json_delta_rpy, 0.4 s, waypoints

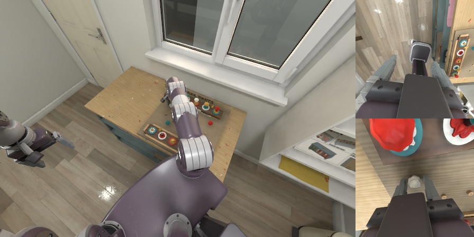R 525 -471 48, 0 1 -100, -95 -31 0, 46. L 415 176 412, 0 0 -100, 0 -100 0, 94. Base. Head -43 57. Camera -5 -49 901, 39 -37 -84, -68 -73 0

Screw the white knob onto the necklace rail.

{"right": {"position": {"x": 0.0, "y": -0.1, "z": -3.0}, "rotation": {"roll": -0.1, "pitch": -0.2, "yaw": 0.0}}, "left": {"position": {"x": -0.5, "y": 0.3, "z": 0.0}}}
